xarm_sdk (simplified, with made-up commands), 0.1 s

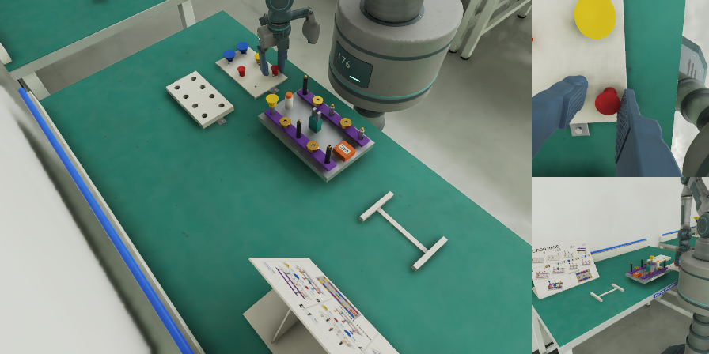R 290 -178 849, 0 0 -100, -95 33 0, 36. Base. Camera 872 547 1652, -31 -45 -84, -79 61 -3
arm.set_servo_cartesian([289.8, -178.2, 848.8, -179.8, -0.2, -109.0])
arm.set_gripper_position(344)
base.move(0.0, 0.0, 0.0)

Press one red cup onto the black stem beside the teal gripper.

arm.set_servo_cartesian([290.0, -178.6, 848.7, -179.8, -0.1, -108.5])
arm.set_gripper_position(4)
base.move(0.1, -0.2, 0.0)
